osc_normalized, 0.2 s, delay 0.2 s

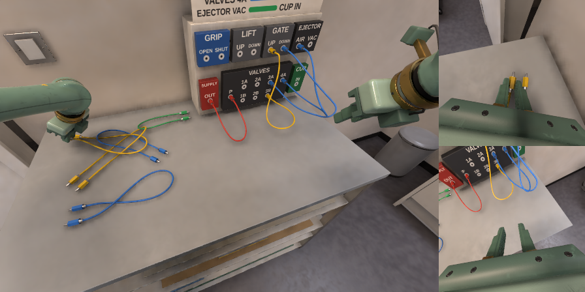R 499 -275 1050, 57 5 -82, 10 -100 0, 28. L 635 508 865, 10 57 -81, 99 -17 1, 13. Base. Head 0 46. Camera 184 0 1286, 69 0 -72, 0 -100 0

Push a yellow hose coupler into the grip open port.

[0.000, 0.000, 0.000, 0.000, 0.000, 0.000, 0.49, -0.026, -0.239, 0.200, 0.037, -0.007, -0.154, 1.00, 0.000, 0.000, 0.000, 0.000, 0.000]
